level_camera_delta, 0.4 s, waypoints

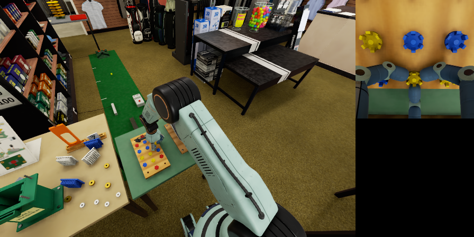R -145 757 436, 0 100 -1, 1 1 100, 19, tips 0 -18 132, 15 8 131, -15 9 131. Base. Camera 773, 0 76 66, 100 0 0

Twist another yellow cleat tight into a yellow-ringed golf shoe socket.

R500475500500482500486t500506496i492496495m509495494
